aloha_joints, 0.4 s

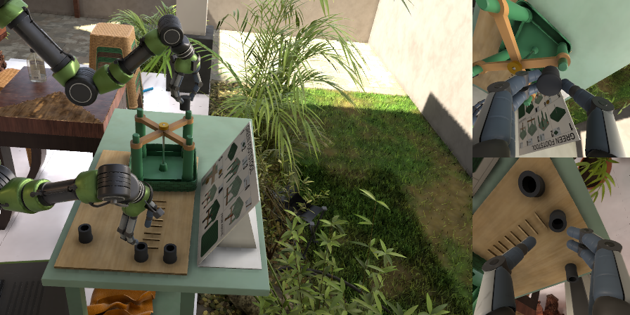R joints 21 2 112 42 -96 120, 491 -286 97, 3 7 -100, -63 -77 -8, 48, tips 0 -33 145, 12 32 147, -12 32 147. L joints -6 32 101 -15 -101 -150, 644 168 266, -3 -14 -99, 87 48 -10, 28, tips 0 22 144, 12 -23 146, -12 -24 146. Torso joints 642. Base. Camera 512 -1179 950, 20 81 -56, 98 -17 10
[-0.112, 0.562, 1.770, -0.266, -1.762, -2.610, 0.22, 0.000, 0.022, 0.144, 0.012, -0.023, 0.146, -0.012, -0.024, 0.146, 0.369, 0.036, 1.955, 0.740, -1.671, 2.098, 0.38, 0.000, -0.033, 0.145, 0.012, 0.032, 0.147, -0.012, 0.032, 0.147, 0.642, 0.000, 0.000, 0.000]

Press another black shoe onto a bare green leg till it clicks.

[-0.145, 0.560, 1.715, -0.391, -1.672, -2.663, 0.11, 0.000, -0.006, 0.131, 0.012, 0.002, 0.136, -0.012, 0.002, 0.136, 0.353, 0.045, 1.926, 0.647, -1.646, 2.103, 0.38, 0.000, -0.032, 0.146, 0.012, 0.032, 0.147, -0.012, 0.033, 0.147, 0.642, 0.000, 0.000, 0.000]
